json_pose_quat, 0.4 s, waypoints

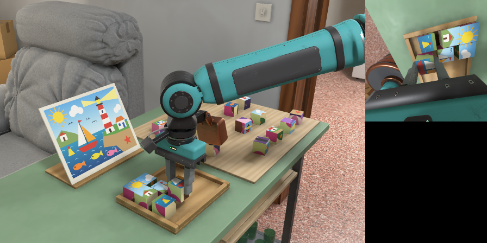R 574 433 74, 0 0 -100, 100 1 0, 39. Camera 114 1014 577, 56 -72 -42, -79 -62 1
{"arm": {"position": [0.574, 0.433, 0.074], "rotation": [0.001, -0.704, -0.710, -0.001], "gripper": 0.039}}

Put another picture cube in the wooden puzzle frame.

{"arm": {"position": [0.576, 0.434, 0.040], "gripper": 0.033}}
